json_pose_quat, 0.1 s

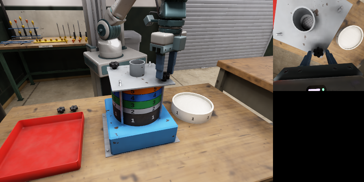R 632 -70 281, 0 -1 -100, -19 98 -1, 48. Base. Camera 943 -386 461, -72 48 -50, 55 83 1
{"arm": {"position": [0.632, -0.070, 0.281], "rotation": [0.002, 0.096, -0.995, 0.006], "gripper": 0.048}, "base": [0.000, 0.000, 0.000]}

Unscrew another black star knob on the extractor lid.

{"arm": {"position": [0.632, -0.070, 0.272], "rotation": [0.001, 0.096, -0.995, 0.006]}}
